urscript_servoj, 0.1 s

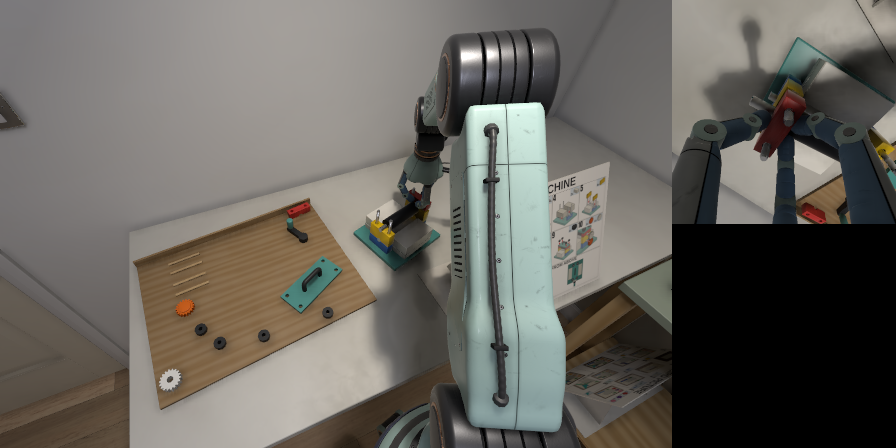R joints 44 38 87 4 46 -136, 394 -410 113, 1 -7 -100, 0 100 -7, 19, tips 0 -23 147, 12 9 144, -11 9 144. Torso joints 273. Base. Head -39 48. Camera 34 160 721, 52 -42 -74, -63 -78 0
servoj([0.7652, 0.6677, 1.5142, 0.0688, 0.8082, -2.3755])
rq_move(220)
set_thumb([0.000, -0.023, 0.147])
set_index([0.012, 0.009, 0.144])
set_middle([-0.011, 0.009, 0.144])
set_torso([0.273])
set_base([0.000, 0.000, 0.0000])
set_head([-0.6803, 0.8376])

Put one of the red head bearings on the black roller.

rq_move(210)
set_thumb([0.000, -0.025, 0.146])
set_index([0.020, 0.011, 0.146])
set_middle([-0.019, 0.011, 0.145])
set_base([0.000, 0.000, -0.0003])
set_head([-0.6778, 0.8381])
